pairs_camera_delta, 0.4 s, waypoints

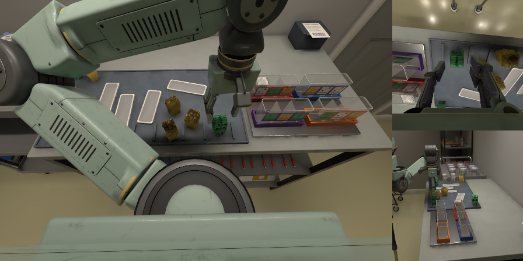R 68 -49 399, 0 50 87, -99 10 -6, 55. Base. Head -1 60. Camera 433, 0 -50 -87

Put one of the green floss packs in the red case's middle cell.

position x=+1 y=+11 z=+24 rotation rx=-0.1 ry=+0.0 rz=+0.0 | base forward=+0 left=+0 turn_left=+0.0
